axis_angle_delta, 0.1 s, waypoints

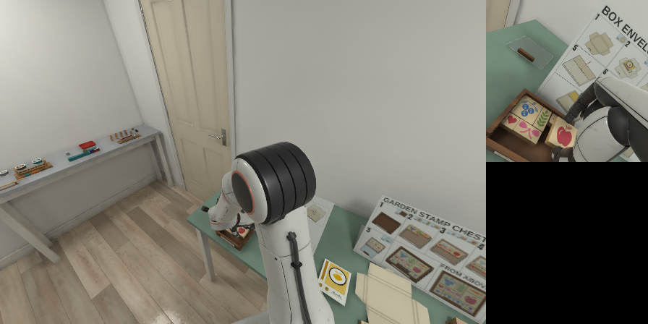R 530 -15 76, 1 -2 -100, 60 -80 2, 28, tips 21 33 177, 21 103 178, 9 63 89, -14 60 80, -31 59 72. Base. Camera 25 131 845, 78 -24 -57, -29 -96 0

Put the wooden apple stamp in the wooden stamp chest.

position: 0.4 0.5 -0.8; rotation: 0.22 0.48 0.85 0.5; gripper: 1.3; thumb: 0.1 0.9 -0.2; index: 0.1 -1.1 -0.2; middle: 0.0 0.0 0.0; ring: 0.1 -0.1 0.1; little: 0.1 0.0 0.1
base: 0.0 0.0 0.0
